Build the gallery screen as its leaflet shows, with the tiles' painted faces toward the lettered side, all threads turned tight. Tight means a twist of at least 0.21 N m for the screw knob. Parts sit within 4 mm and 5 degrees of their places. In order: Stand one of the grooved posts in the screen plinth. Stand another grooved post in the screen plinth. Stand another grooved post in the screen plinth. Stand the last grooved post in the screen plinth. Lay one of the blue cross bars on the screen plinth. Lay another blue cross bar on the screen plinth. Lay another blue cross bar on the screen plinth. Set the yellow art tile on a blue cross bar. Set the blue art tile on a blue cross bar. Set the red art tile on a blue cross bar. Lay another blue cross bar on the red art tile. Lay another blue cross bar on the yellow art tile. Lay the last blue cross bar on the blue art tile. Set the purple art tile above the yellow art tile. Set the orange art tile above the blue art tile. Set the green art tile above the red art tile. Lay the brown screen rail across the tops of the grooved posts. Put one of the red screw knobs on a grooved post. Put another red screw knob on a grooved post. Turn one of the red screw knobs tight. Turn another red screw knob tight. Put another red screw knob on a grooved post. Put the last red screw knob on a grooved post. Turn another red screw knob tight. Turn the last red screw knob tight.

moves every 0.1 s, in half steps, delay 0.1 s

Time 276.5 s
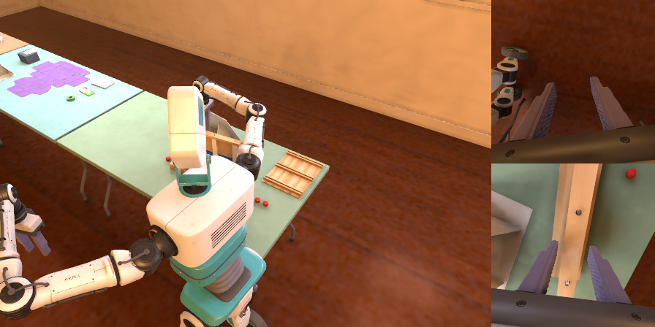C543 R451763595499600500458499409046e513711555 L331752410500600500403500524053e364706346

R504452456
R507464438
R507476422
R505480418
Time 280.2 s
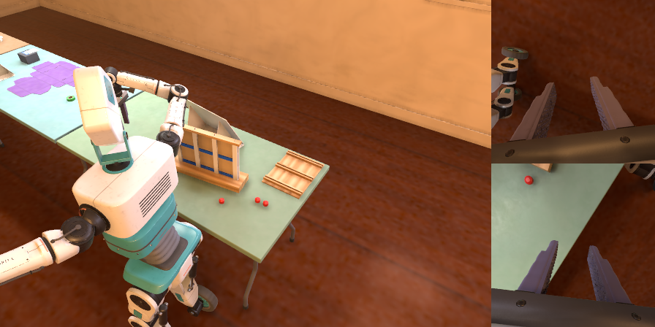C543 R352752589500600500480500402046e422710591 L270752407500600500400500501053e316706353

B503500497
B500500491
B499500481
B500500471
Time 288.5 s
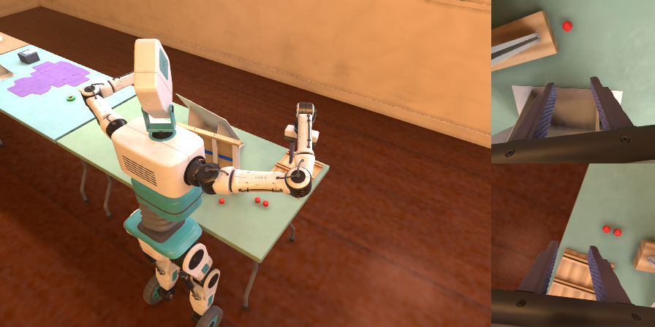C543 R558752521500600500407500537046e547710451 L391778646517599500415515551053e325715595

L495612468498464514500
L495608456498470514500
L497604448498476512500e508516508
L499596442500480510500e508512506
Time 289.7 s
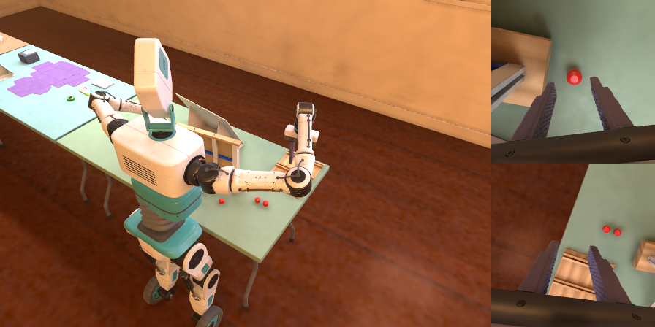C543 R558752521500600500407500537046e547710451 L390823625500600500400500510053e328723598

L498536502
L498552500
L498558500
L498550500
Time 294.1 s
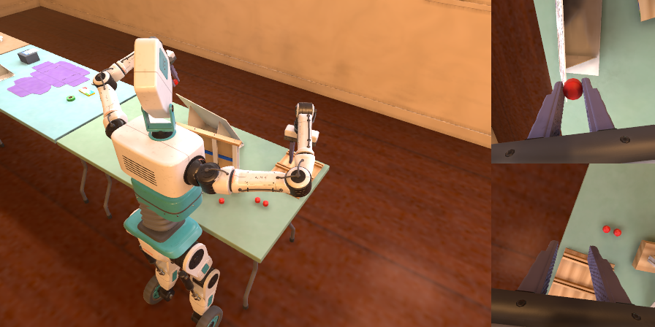C543 R558752521500600500407500537046e547710451 L411733666522593528449535421028e344697602

L572448412488502498500
L568458403486504502500
L562468397484506506500e542464499
L556478389484506510500e542464497
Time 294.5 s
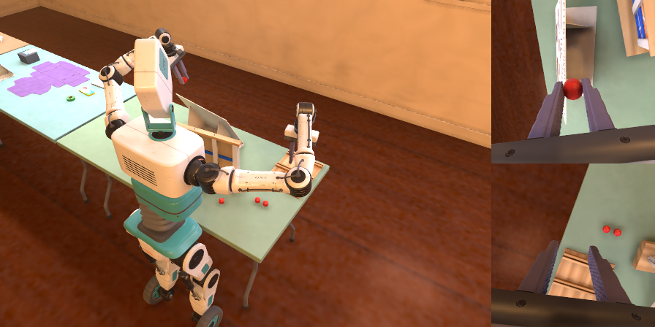C543 R558752521500600500407500537046e547710451 L425723648523595520449529419028e350693603

L549486385486504514500e546470497
L537494381486504518500e546470495
L529502381484504520500e542460485
L518520392486502520500e532458481
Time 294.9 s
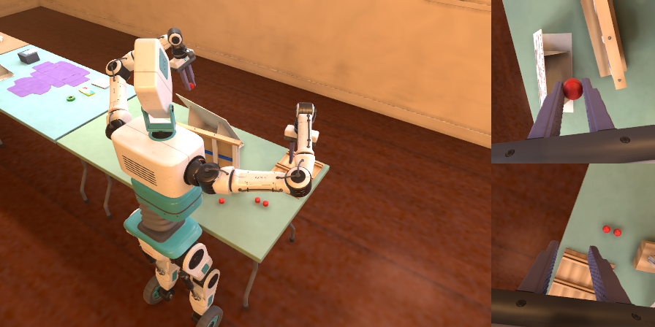C543 R558752521500600500407500537046e547710451 L435719623514599509444515418028e360685602

L510538410488502518500e522470484
L505566444492500512500e508498500
L503590476e496526516
L500602496498500500500e488538520
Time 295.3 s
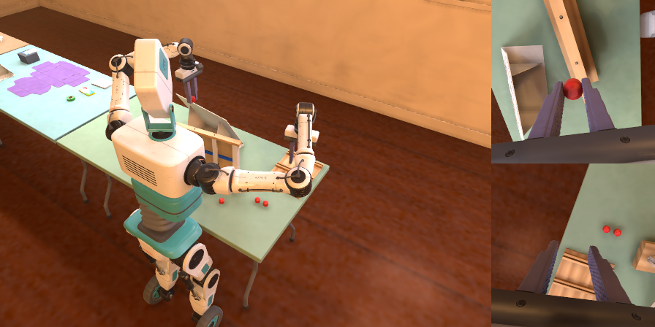C543 R558752521500600500407500537046e547710451 L438728604500600501442501418028e365679599

L500596500e490536518
L500572500
L500544500
L500520500
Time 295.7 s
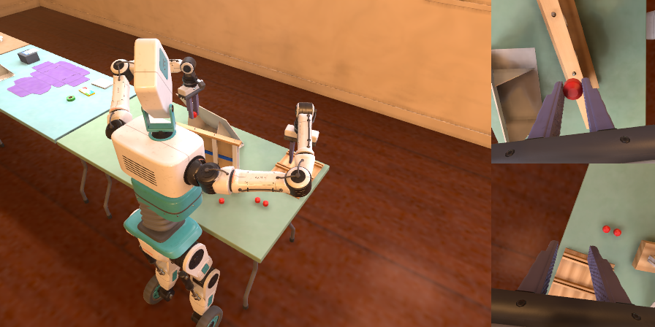C543 R558752521500600500407500537046e547710451 L438748603500600500442500418028e364687603

L500506502
hold
L500500500
L500504500
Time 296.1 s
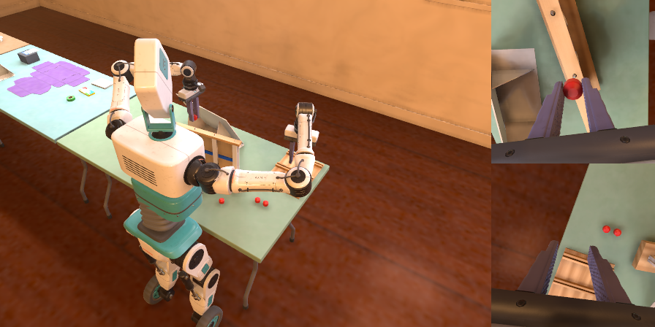C543 R558752521500600500407500537046e547710451 L438750603500600500442500418028e363688604

L498522500
L498540500
L498550500
L498548500498500500500
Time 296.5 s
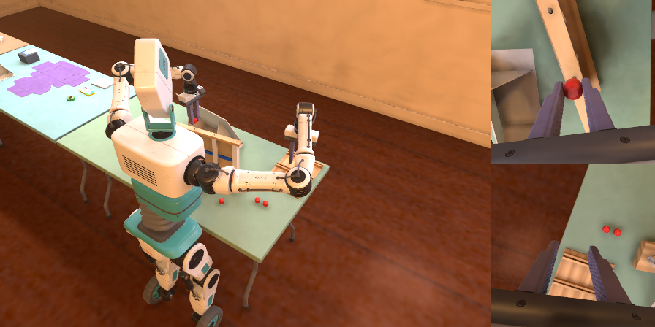C543 R558752521500600500407500537046e547710451 L438756603500600500442500418028e363690604

L498528500
hold
hold
L500500500
hold
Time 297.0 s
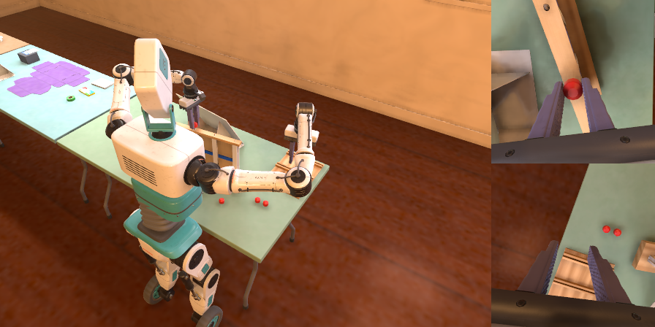C543 R558752521500600500407500537046e547710451 L438762603500600499442500418028e363693606

hold
L498504502
L498510502
L500514500
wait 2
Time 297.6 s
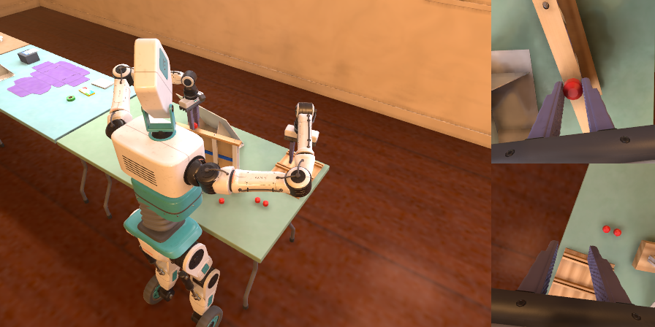C543 R558752521500600500407500537046e547710451 L438763603500600499442500418028e362694606

hold
R494510504500492500506
R488524508500482500500
R478544514500468500500
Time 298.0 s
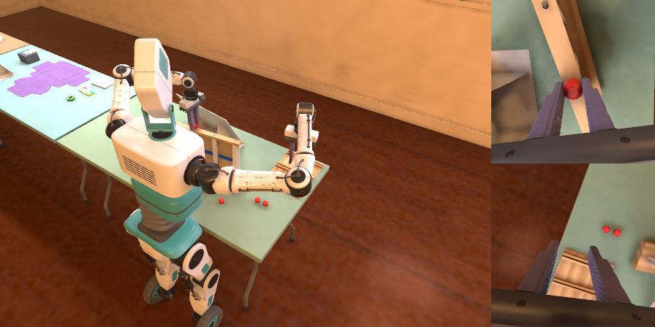C543 R557753522500600500406500533046e547711451 L438764603500600499442500418028e363694606

R466562521500454500500
R457578527500442500500
R451588531500434500500
R449592531502432500500
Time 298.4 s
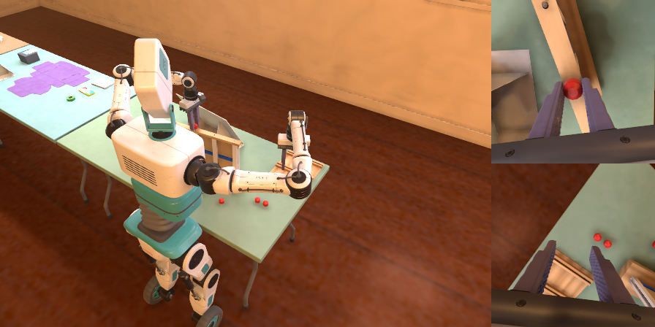C543 R551765526500600500400500502052e548714452 L438764603500600499442500418028e363694606

R449592531502432500500e504518522
R451592531500432500500
R449590531500432500500
R449592531502432500500
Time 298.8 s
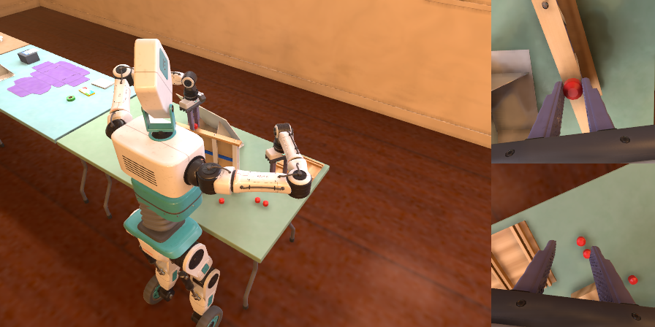C543 R539786533500600499412500452052e549719458 L438764603500600499442500418028e363694606

R451592531502432500500
R451590531500432500500
R451588531500432500500e495532554
R455582527502438502500e493528548
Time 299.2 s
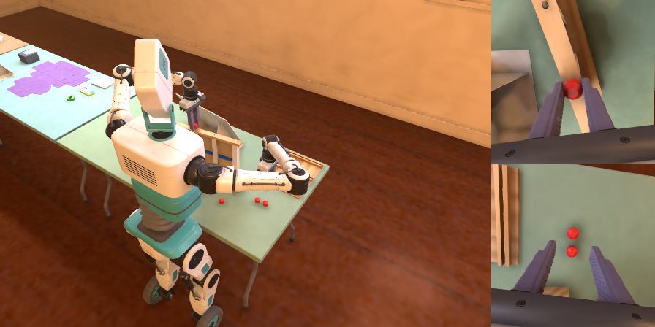C543 R528807539500600499449499414052e549726469 L438764603500600499442500418028e363694606

R461570523502448502500
R472548515502464500500
R484528512502478498500
R494512506502490500500
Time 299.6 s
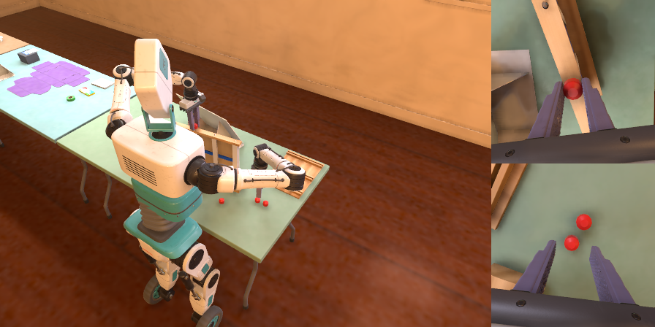C543 R520822544500600499486499401052e547732478 L438764603500600499442500418028e363694606

hold
hold
hold
R498516498
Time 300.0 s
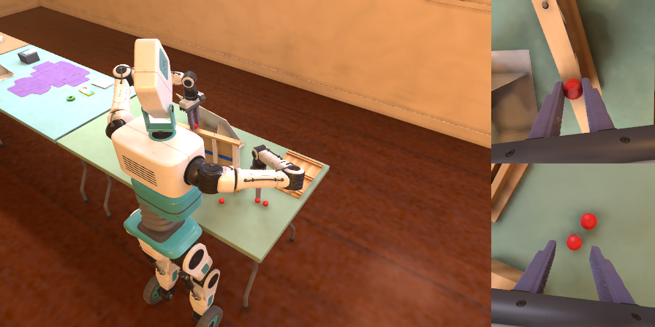C543 R519823545500600500491500400052e547733479 L438764603500600499442500418028e363694606

R496536498
R496552498
R500558498
R498550498
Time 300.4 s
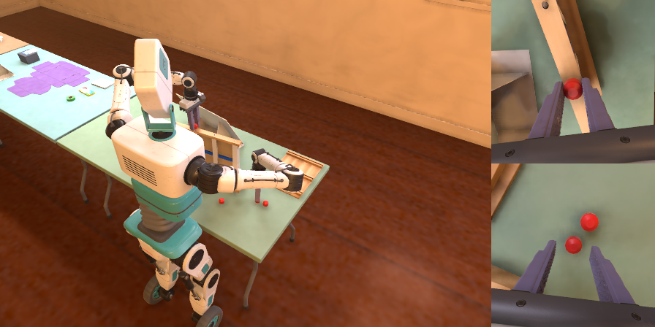C543 R518830545500600500490500400052e546736480 L438764603500600499442500418028e363694606

R500534500
R500516500
R500504500
hold
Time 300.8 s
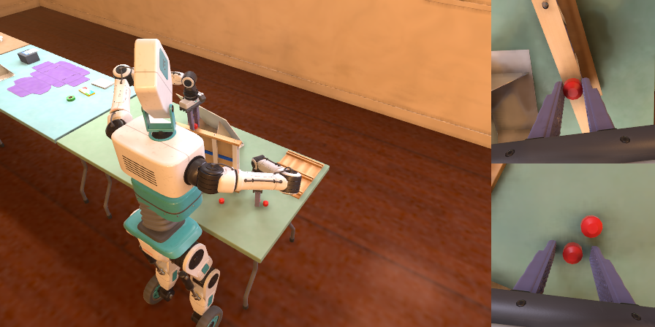C543 R518838545500600500490500400052e545740481 L438764603500600499442500418028e363694606

hold
R500500500500500500460
R500500500500500500460
R500500500500500500460
R500500500500500500460
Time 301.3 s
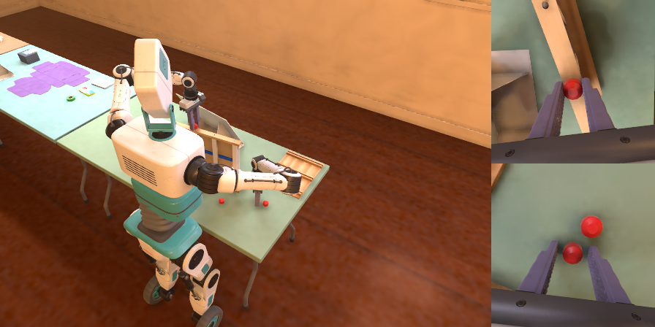C543 R518839545500600500490500400035e545740481 L438764603500600499442500418028e363694606

R500500500500500500472
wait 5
R500490500
R500478500
R500458500500494500500
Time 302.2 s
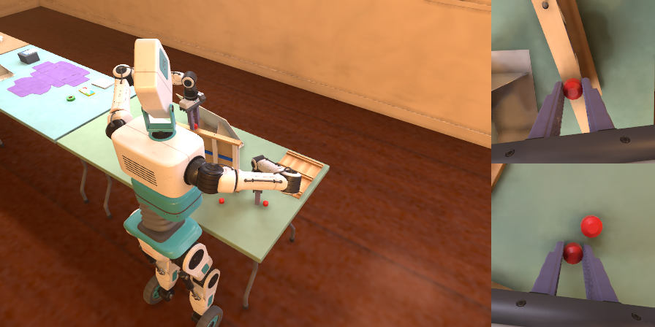C543 R518838545500600500490500400028e545740481 L438764603500600499442500418028e363694606

R500440500498486500500e508466496
R500420500498476500500e510454494
R500408500498466500500
R500402498500456500500
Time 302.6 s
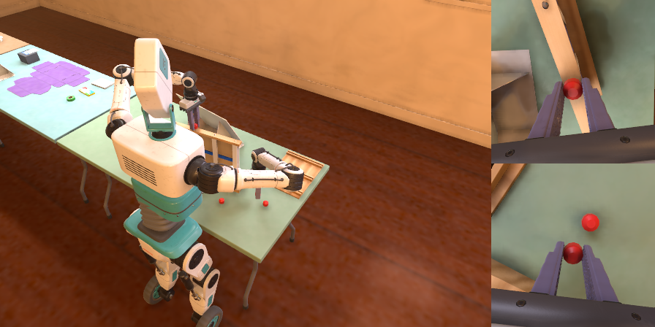C543 R518825545500600500501500400028e547733480 L438764603500600499442500418028e363694606

R500398500500452500500
R500398500498452500500
R498400500498450500500
R498402502500450500500
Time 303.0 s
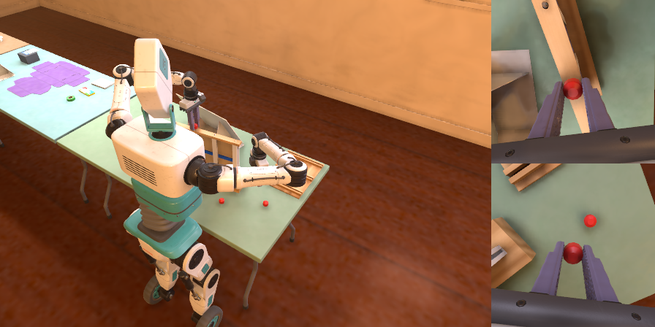C543 R518800545500600500540500408028e548721476 L438764603500600499442500418028e363694606

R494404508500450500500e498454506
R484412520498450500500
R473422533498450500500
R461432547498450500500
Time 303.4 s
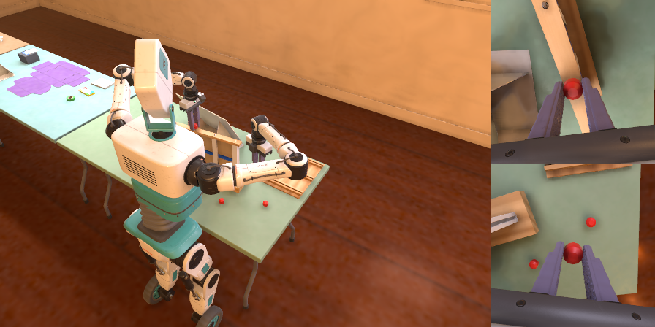C543 R516779548500600500572500430028e547712481 L438764603500600499442500418028e363694606

R451440559500450500500
R447444565500450500500
R447444565500452502500
R447444565502452502500e458470573
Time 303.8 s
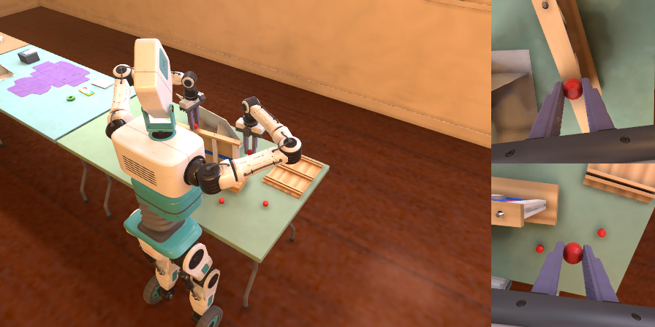C543 R506767559500600499591499458028e543708494 L438764603500600499442500418028e363694606

R447444565502450500500e454466567
R453450559502454500500e453470561
R459458549500462500500 Le500494498
R473470533502474500500
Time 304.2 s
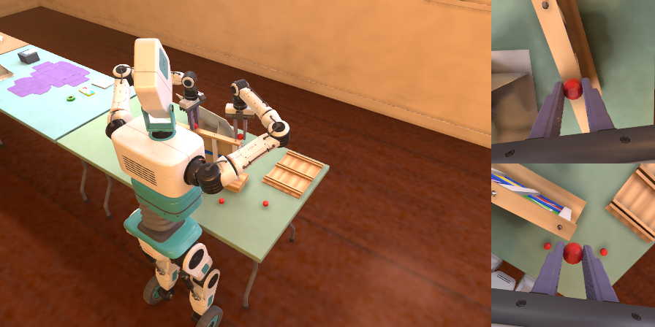C543 R495755573500600499600500494028e533701510 L438764603500600499442500418028e363694606

R484482520502484500500
R494492510
hold
R500500500
